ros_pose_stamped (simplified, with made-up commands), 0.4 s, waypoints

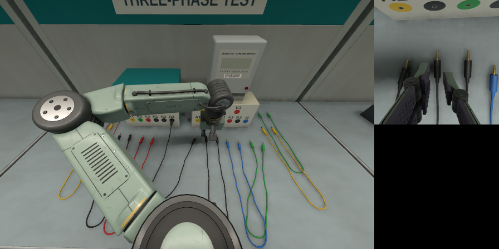R 593 -91 50, 21 -1 -98, -6 -100 -1, 19. Base. Head 0 46. Camera 237 0 488, 70 0 -72, 0 -100 0
pose: {position: {x: 0.5934, y: -0.0911, z: 0.0499}, orientation: {x: -0.994, y: 0.031, z: -0.104, w: 0.000}}
gripper: {position: 0.0192}
base: {forward: 0.0000, left: 0.0000, turn_left: 0.000}
head: {pan: -0.001, tilt: 0.800}

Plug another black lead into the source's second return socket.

pose: {position: {x: 0.5930, y: -0.0915, z: 0.0192}, orientation: {x: -0.994, y: 0.031, z: -0.105, w: 0.000}}
base: {forward: 0.0002, left: 0.0000, turn_left: 0.000}
